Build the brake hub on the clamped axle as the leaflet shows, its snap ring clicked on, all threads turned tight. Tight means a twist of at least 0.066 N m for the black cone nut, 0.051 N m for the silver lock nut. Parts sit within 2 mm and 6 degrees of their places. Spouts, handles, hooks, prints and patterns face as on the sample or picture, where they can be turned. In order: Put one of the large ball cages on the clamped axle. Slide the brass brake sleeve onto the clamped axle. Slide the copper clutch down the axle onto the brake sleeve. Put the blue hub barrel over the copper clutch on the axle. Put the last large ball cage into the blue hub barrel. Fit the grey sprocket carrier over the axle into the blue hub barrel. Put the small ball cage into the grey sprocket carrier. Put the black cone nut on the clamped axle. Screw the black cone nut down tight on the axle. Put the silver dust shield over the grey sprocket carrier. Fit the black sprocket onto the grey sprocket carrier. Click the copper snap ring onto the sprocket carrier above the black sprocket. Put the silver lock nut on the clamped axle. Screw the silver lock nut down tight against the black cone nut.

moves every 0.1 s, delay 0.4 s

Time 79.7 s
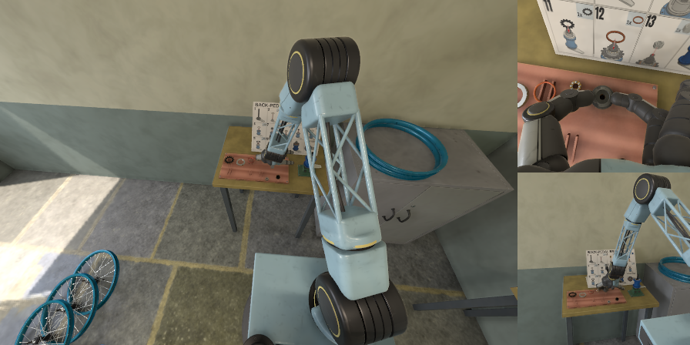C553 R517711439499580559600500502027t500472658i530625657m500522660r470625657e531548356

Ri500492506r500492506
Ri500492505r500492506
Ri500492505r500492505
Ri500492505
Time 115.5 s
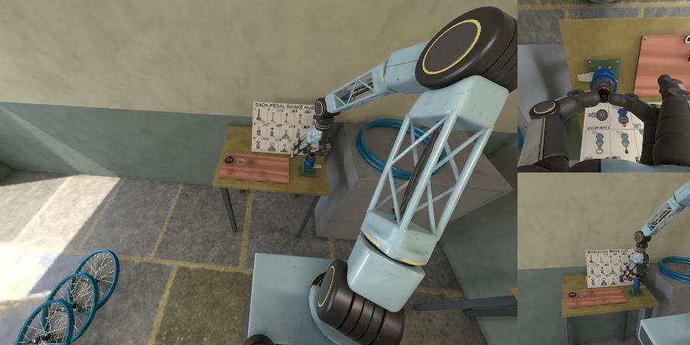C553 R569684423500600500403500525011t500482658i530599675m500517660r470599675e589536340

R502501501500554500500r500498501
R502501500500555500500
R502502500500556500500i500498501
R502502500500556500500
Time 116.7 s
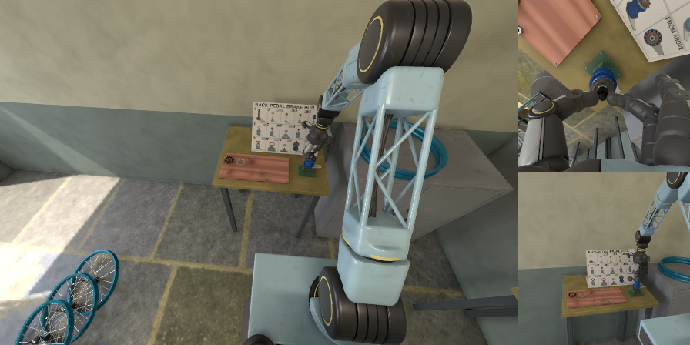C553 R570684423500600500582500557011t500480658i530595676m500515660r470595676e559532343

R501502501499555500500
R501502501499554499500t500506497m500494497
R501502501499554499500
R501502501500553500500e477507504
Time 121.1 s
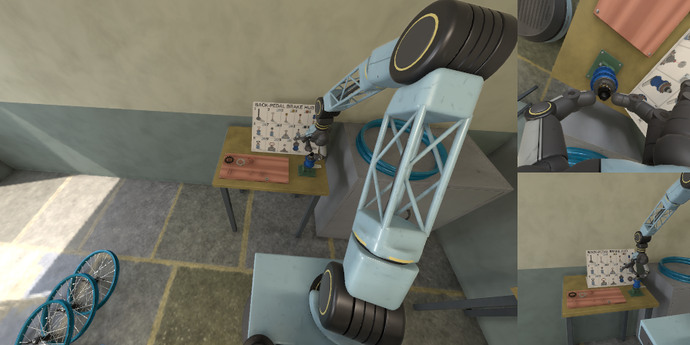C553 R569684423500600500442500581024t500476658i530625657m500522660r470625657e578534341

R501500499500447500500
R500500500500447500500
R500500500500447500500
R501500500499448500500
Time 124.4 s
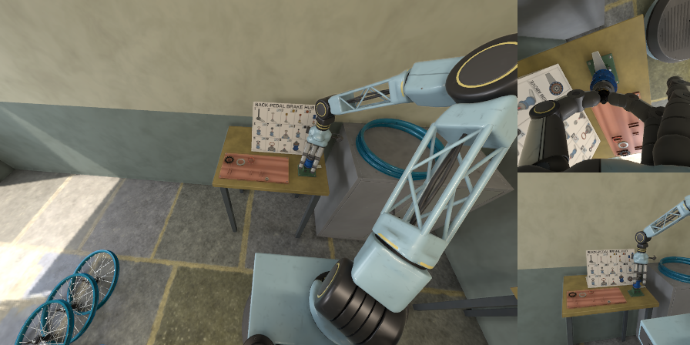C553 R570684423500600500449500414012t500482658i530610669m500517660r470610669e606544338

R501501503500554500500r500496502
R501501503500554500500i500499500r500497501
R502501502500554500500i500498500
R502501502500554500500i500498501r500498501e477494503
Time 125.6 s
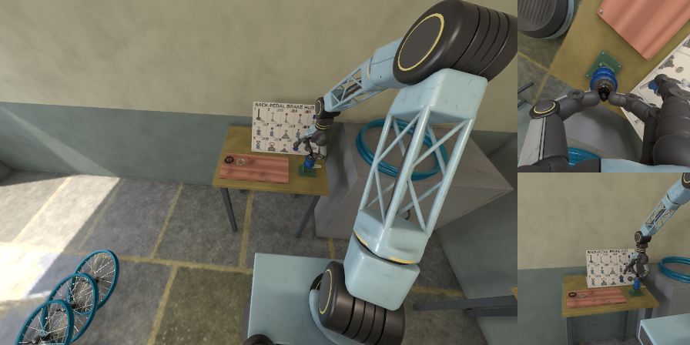C553 R569684423500600500461500592012t500482658i530594676m500517660r470595676e576533341

R501501501500556500500
R501501501500556500500
R501502501500556500500
R501502501500556500500
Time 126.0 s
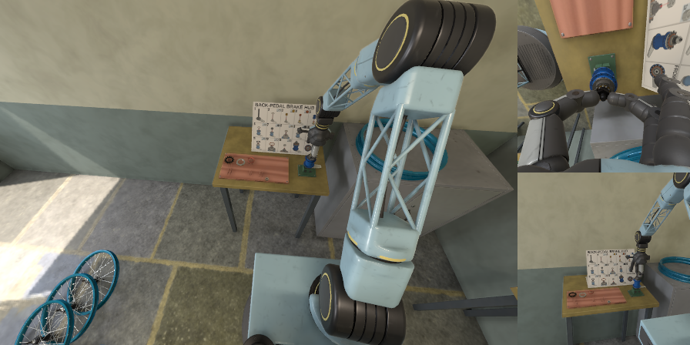C553 R569684423500600500536500593011t500481658i530594676m500516660r470595676e565532342

R501502501500555500500
R501502501499555500500
R501502501499554500500e477505505
R501502501499554500500
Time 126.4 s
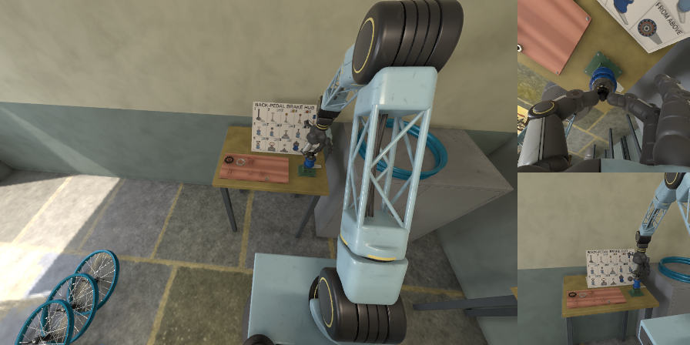C553 R570684423500600500591500541011t500480658i530594676m500515659r470595676e555532343

R501502501500554499500
R501502501499553499500
R501502500499553500500
R501502500500553500500
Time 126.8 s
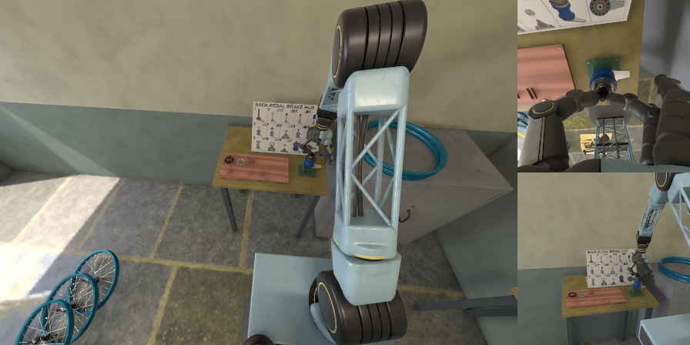C553 R570684423499600500594501466011t500480658i530594676m500515659r470595676e546534344

R501502500500549500500
R500502500499544500500m500494498
R500502501499533500500t500502499m500497499
R501502500499521500500t500499500m500499500
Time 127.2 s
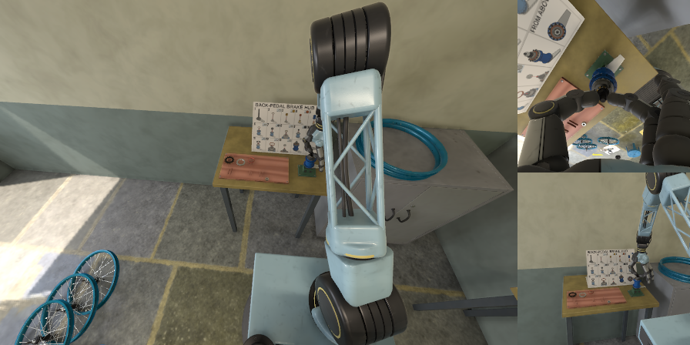C553 R570684423500600500547500412012t500481658i530594676m500516660r470595676e536536345

R501502500500510500500m500501500
Rt500498500
Rt500498500m500501500
Rt500497500m500502500
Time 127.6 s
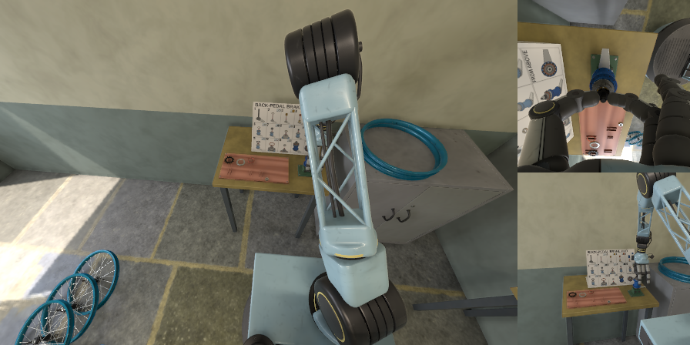C553 R570684423500600500488500401012t500481658i530594676m500516660r470595676e527539346

Rt500495500i500507497m500506500r500507497
Rt500496500i500518490m500506501r500517491
Ri500520489r500517490
R500500500500497500500t500499500i500518488m500501500r500515490
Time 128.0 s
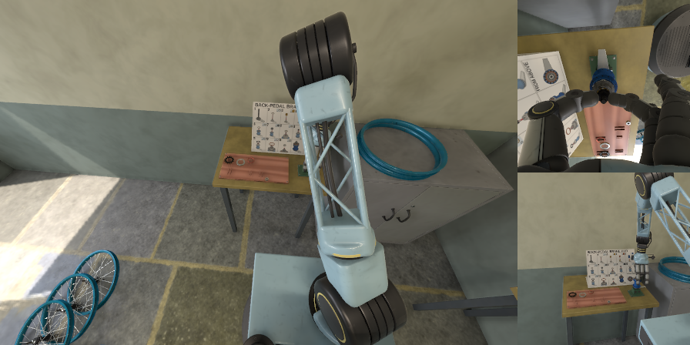C553 R570684423500600500479500402014t500480658i530594676m500517659r470595676e526540347

R500500500500490500500i500514490r500512491
R500500500500479500500i500509492r500511491
R500500500500463500500i500506495r500508493
R500499500500452500500i500503497
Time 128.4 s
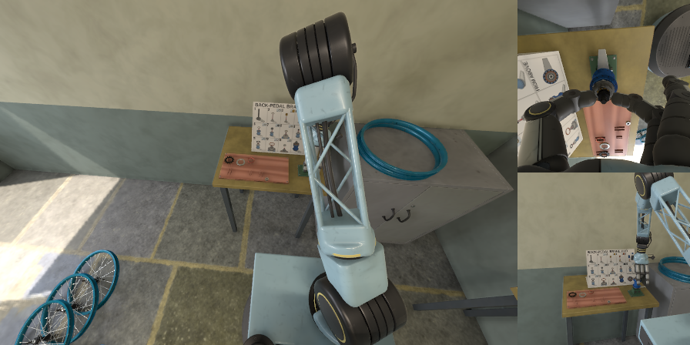C553 R570685423500600500479500402024t500476658i530609669m500523660r470609669e526540347

R501499500501447500500r500503498
R501500500501446500500
R500500500500446500500
R500499501500446500500e528494496
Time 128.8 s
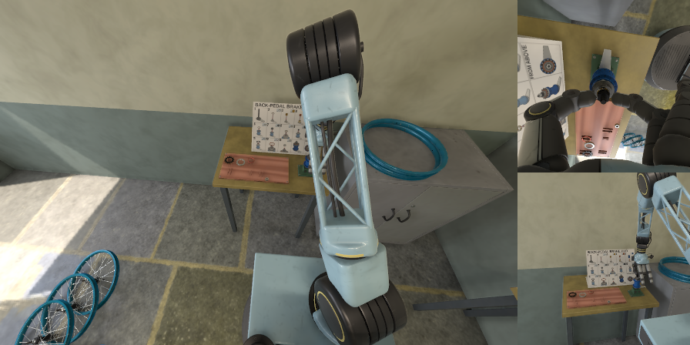C553 R570685423500600500507500400024t500475658i530623659m500523660r470622659e529539346

R500499501500446500500
R501499500501447500500
R500500500501447500500
R499500500500446500500
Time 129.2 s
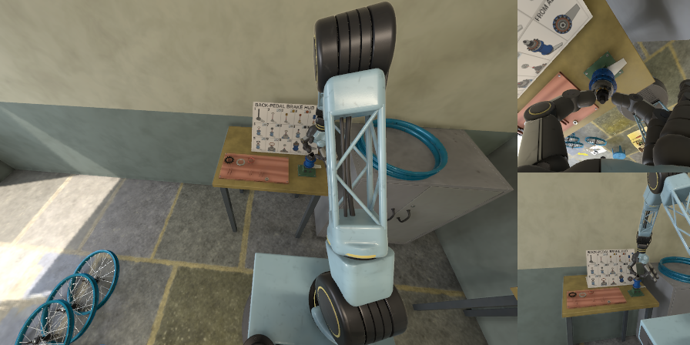C553 R570685423500600500579500439024t500475658i530624657m500523660r470625657e542535345

R500500500500446500500
R500500500500447500500
R500500499500447500500
R500499500500446500500
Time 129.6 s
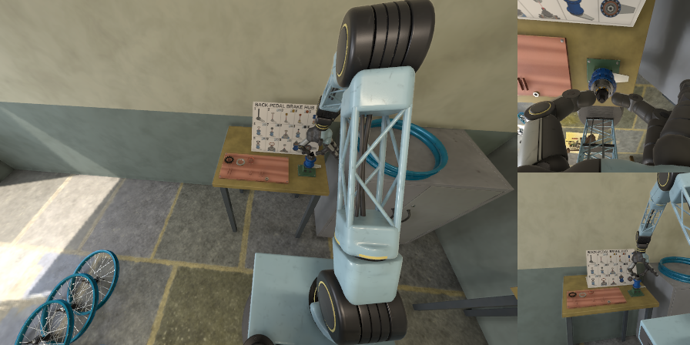C553 R570684423500600500600500501024t500475658i530624657m500523660r470625657e550533344

R500499500500446500500
R500500500500447500500
R500500499500447500500e529502498
R500500499500446500500
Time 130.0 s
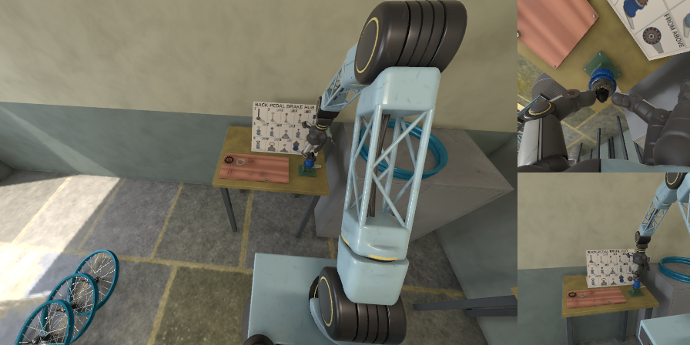C553 R570685423501600500573500569024t500475658i530624657m500523660r470625657e559532343

R501500499500446500500
R500500499500447500500
R500500500500447500500
R501500500500446500500
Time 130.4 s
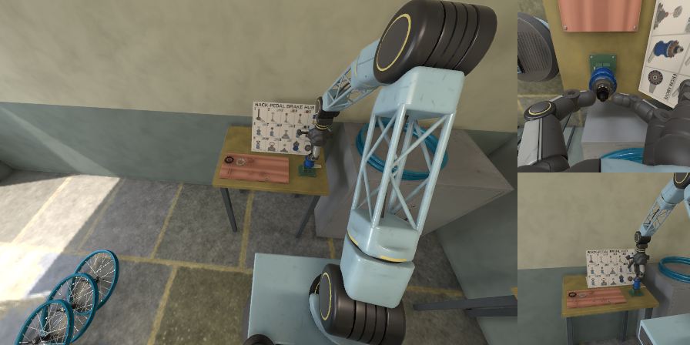C553 R569685423501600500506500600024t500475658i530624657m500523660r470625657e569533342

R501500500500446500500
R500500500499447500500
R500500499499447500500
R501500500500447500500
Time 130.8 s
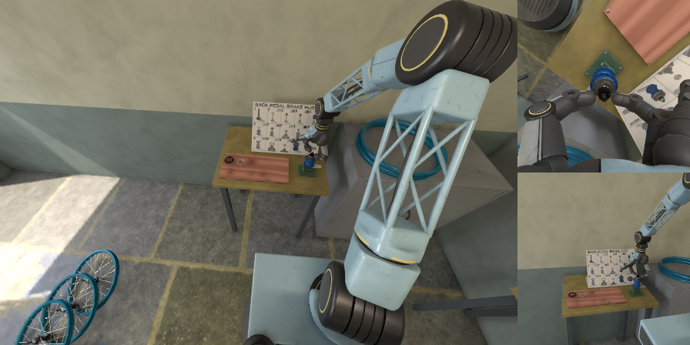C553 R569685423500600500436500577024t500475658i530624657m500523660r470625657e580534340

R501500500500455500500
R500500499500465500500
R500501500500480500500
R500500500500492500500
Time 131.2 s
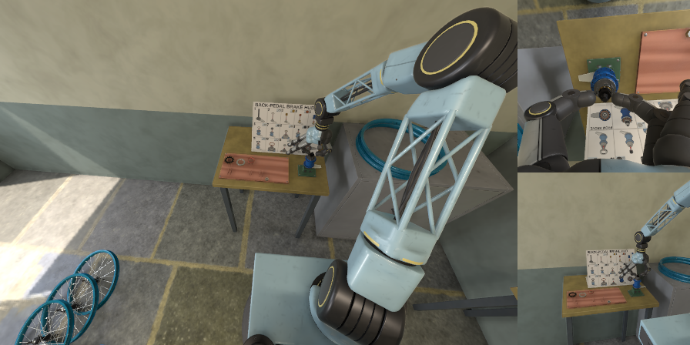C553 R569685423500600500401500512024t500475658i530624657m500523660r470625657e590537340

hold
Rt500502500m500499500
Rt500505500m500495500
hold
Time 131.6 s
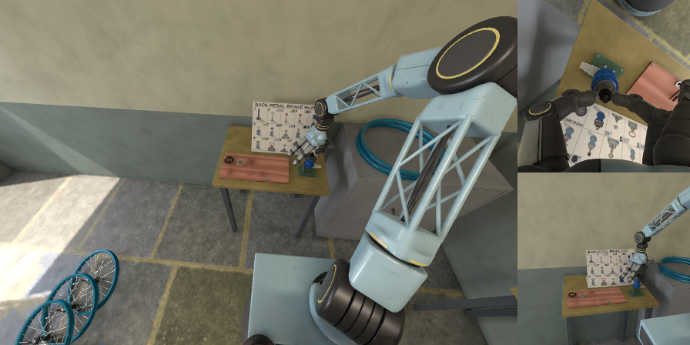C553 R570685423500600500408500462024t500475658i530624657m500523660r470625657e597540339

Rt500504500m500495500
Rt500503500m500501500
R501500500t500503500m500501500
Rt500503500
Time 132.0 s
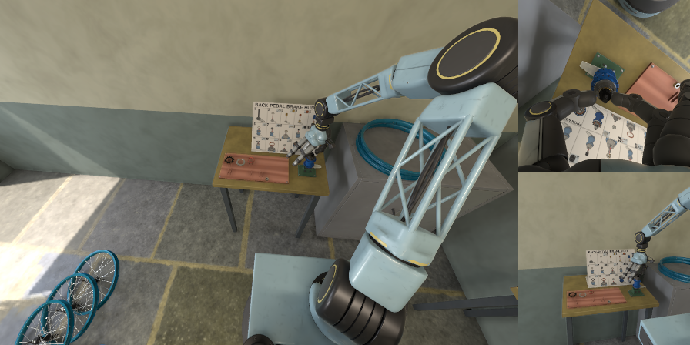C553 R569685423500600500408500461022t500477658i530624657m500521660r470625657e597540339

Rt500504500
Rt500504500
Rt500504500
Rt500504500
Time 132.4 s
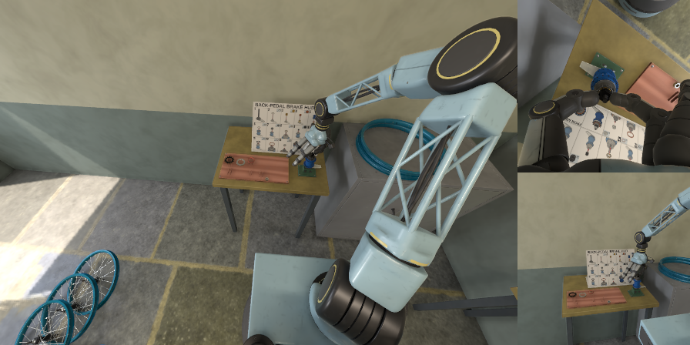C553 R569685423500600500408500461016t500481658i530624657m500520660r470625657e597540339

Rt500499499m500497499r500499501
Rt500501498i500496504m500494498r500497503
Ri500494505r500495505
R500500500500501500500i500493506r500494505
R500500500500510500500i500492506r500494505
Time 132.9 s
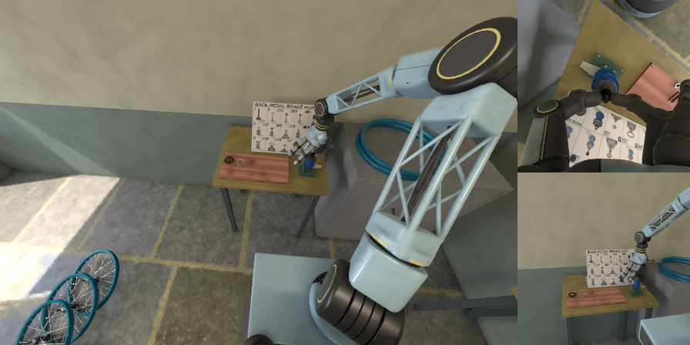C553 R570685423500600500408500461013t500485659i530624657m500521660r470625657e597540339

R500500500500522500500i500492506
R500500500500537500500i500492505r500499500
R500501500500548500500i500494504e481493501
R500501501500553500500t500503498i500494504m500495498r500500499
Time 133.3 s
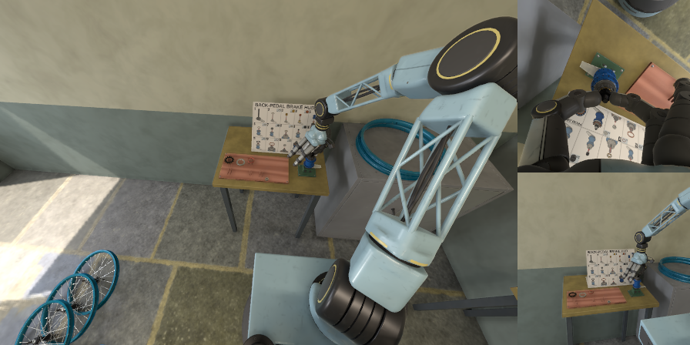C553 R569685423500600500407500462012t500484658i530618662m500519660r470618663e597540339

R500501501500554500500i500494504m500494498r500501499
R500501502500554500500t500504498i500492504m500493497r500501499
R500501501500554500500i500493504r500501499
R500501501500554500500i500493504r500501499
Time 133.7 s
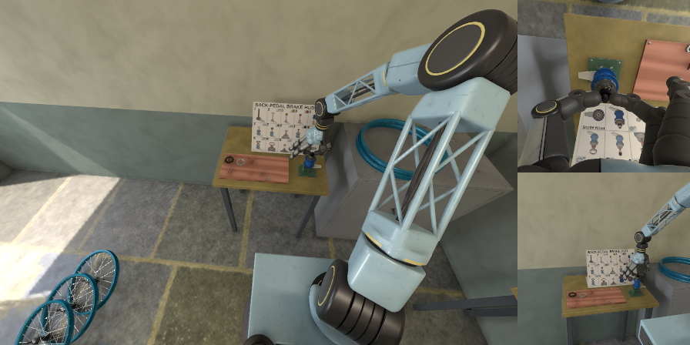C553 R570684423500600500401500515012t500484658i530610668m500519660r470611668e591537340

R500501501500554500500i500494503r500502499
R500501502500554500500i500495502r500503498
R500501502500554500500
R501501502500554500500
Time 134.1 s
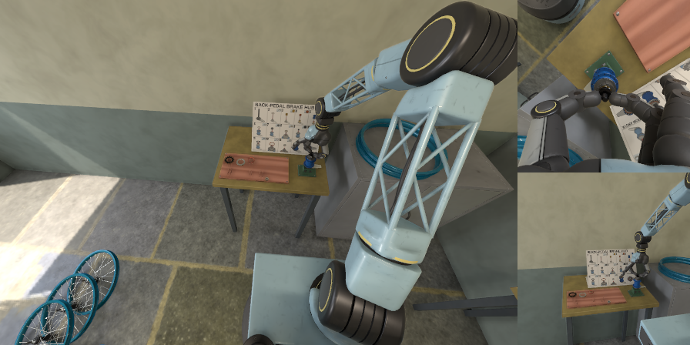C553 R569684423500600500438500579012t500484658i530601673m500519659r470606671e581534341

R501501502500554500500
R501501502500554500500
R501501502500554500500
R501502502500554500500
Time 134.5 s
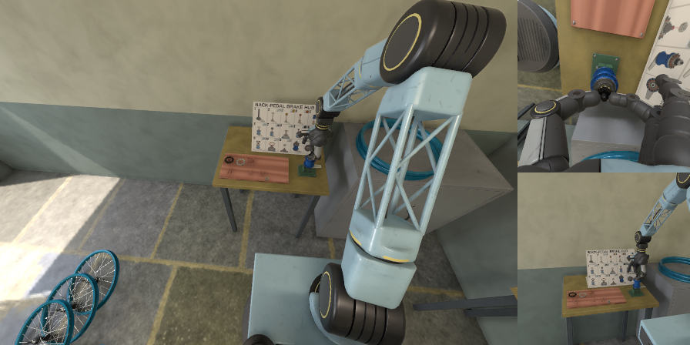C553 R569684423500600500509500600012t500483658i530595676m500518659r470606672e571533342

R502502502500554500500t500506497i500499501m500496498r500502498
R502502502500554500500
R502502502500554499500
R502502502500554499500
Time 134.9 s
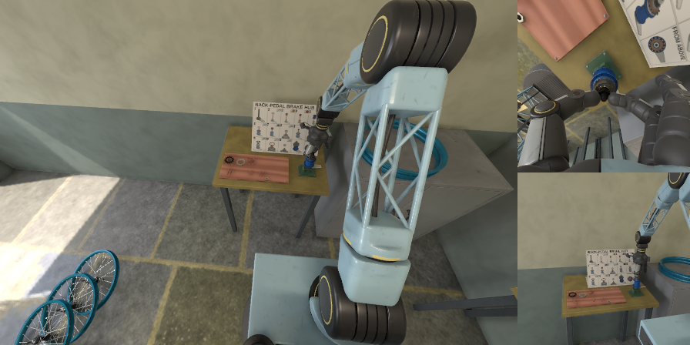C553 R569684423500600500575500566012t500482658i530595676m500517659r470606672e561532343

R502502501499554500500
R502502501499554500500
R503502500500554500500
R502502500500554500500e478506504
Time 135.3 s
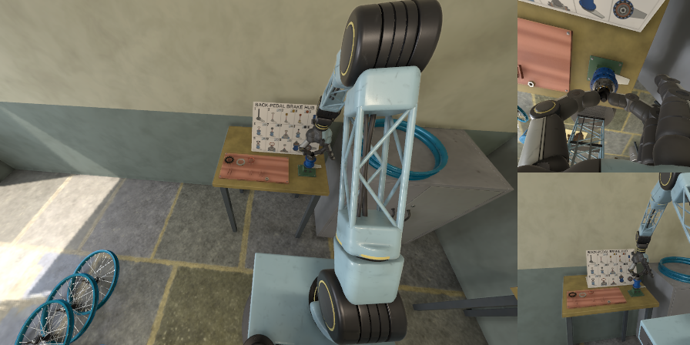C553 R569684423500600500600500497012t500482658i530595676m500517659r470602674e551533344

R502502499499554500500
R502502499499554500500
R501502499499550500500
R501502499499544500500m500496499r500506497
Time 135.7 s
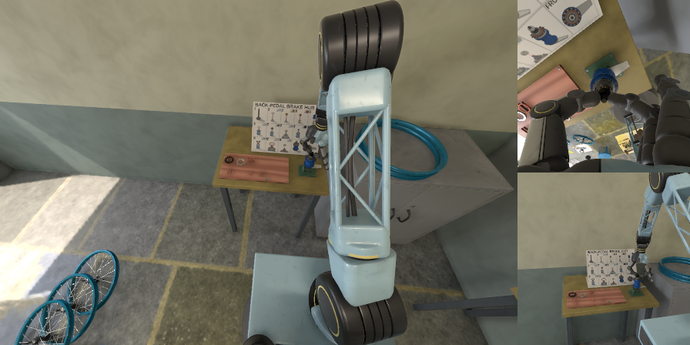C553 R570684423500600501571501429012t500482658i530595677m500517659r470602674e540535345

R501502499499533500500t500502499m500498500r500503498
R501502498500522500500t500499500m500499500r500499500
R501502498500511500500m500501500r500496502
R501502499t500498500r500499501
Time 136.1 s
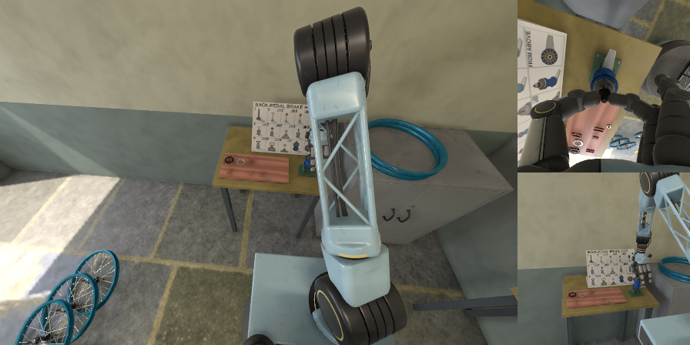C553 R570684423500600500507500400012t500483658i530595677m500518659r470602674e531538346

Rm500502500
Rt500496500i500506497m500503500r500504498
Rt500494500m500505500
Rm500503500
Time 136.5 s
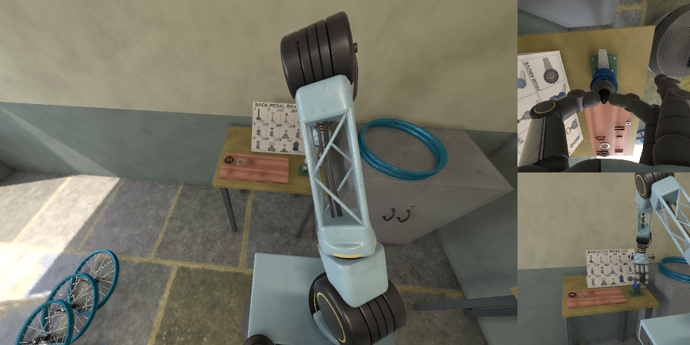C553 R570684423500600500479500402013t500482658i530595677m500518659r470602674e526540347

Ri500514492r500509494
R500500499500498500500i500516490r500508495
R500500499500491500500i500516489r500513490
R500500500500480500500i500514490r500508494
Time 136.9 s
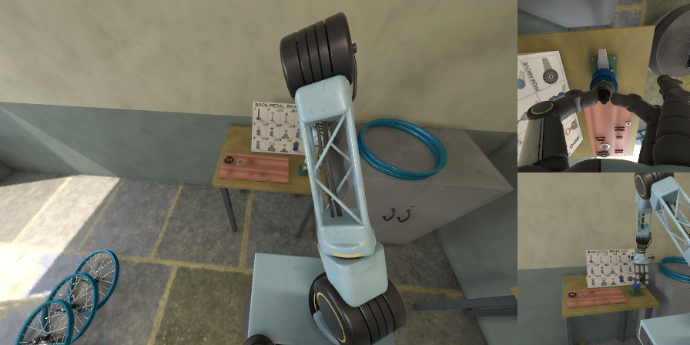C553 R570685423500600500479500402021t500478658i530599674m500522659r470605672e526540347

R501499500500465500500i500510492r500509493
R500499500500454500500r500507494
R501499500501448500500i500503497m500500501r500505495
R500500501501447500500
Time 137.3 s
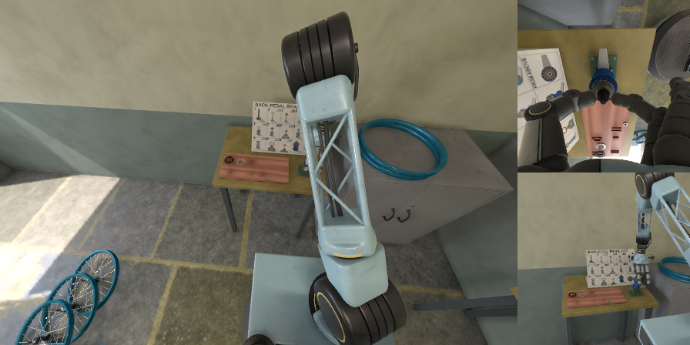C553 R570685423500600500487500401024t500476658i530616664m500523659r470615665e527540347

R500500501500447500500r500504496
R500499501500447500500
R500500500500447500500r500505496
R500499500501446500500r500505496
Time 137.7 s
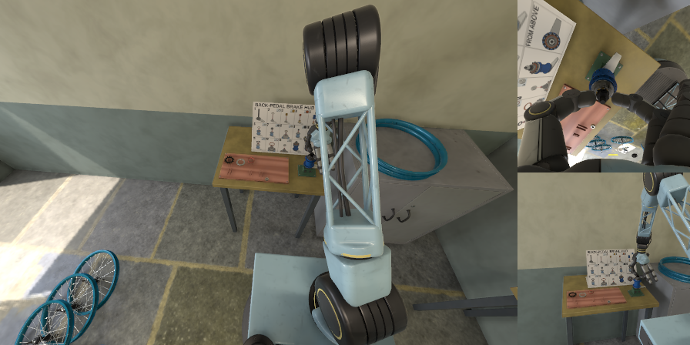C553 R570685423500600500549500413024t500475658i530624657m500523660r470621660e534537346

R500500500501445500500e529495496
R500499500500445500500r500501499
R500500499500445500500r500501499
R500500500500445500500
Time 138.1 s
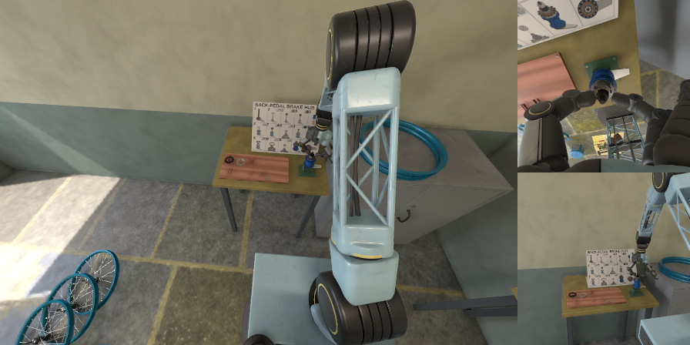C553 R570685423500600500595500469024t500475658i530624657m500523660r470623659e544534345

R500500500500445500500
R500499500500445500500
R500499499500445500500
R500500499500445500500
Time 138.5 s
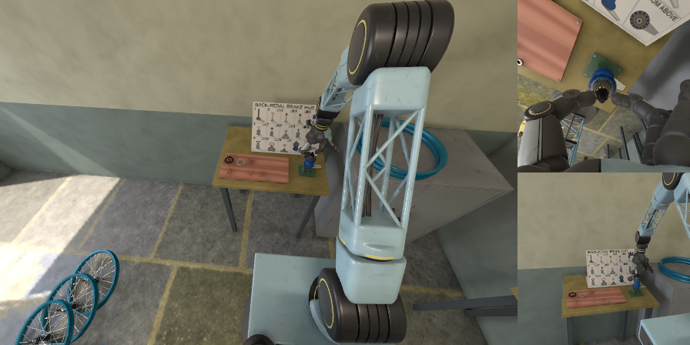C553 R569685423500600500590500545024t500475658i530624657m500523660r470623658e554533343

R500500500500445500500
R500500500500445500500
R500500499500445500500
R500500499500446500500e530505498
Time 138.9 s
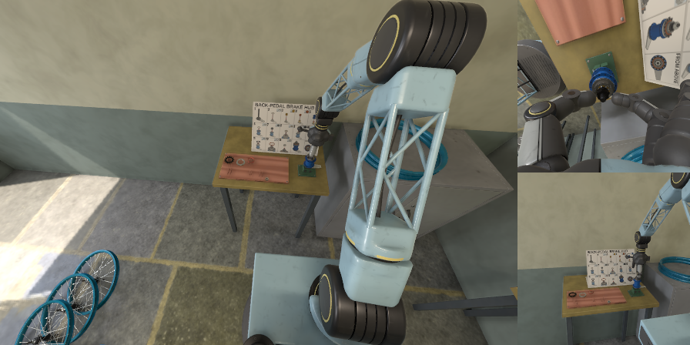C553 R570685423501600500533500594024t500475658i530624657m500523660r470623658e564532342

R501500500499447500500
R501500500500447500500
R500500499500447500500
R500500499500447500500
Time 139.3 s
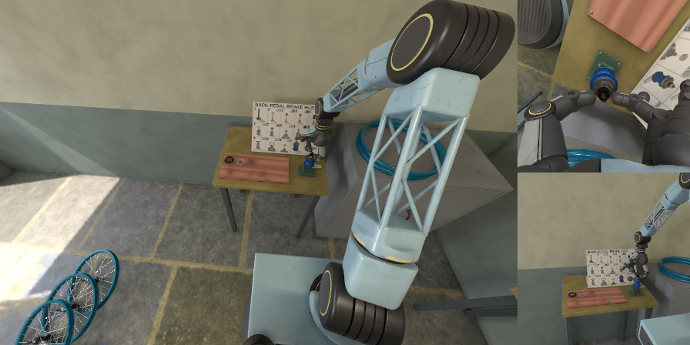C553 R569685423500600500457500590024t500475658i530624657m500523660r470623658e574533341

R501500499500448500500
R501500500500452500500
R500500500500460500500
R500500500500472500500
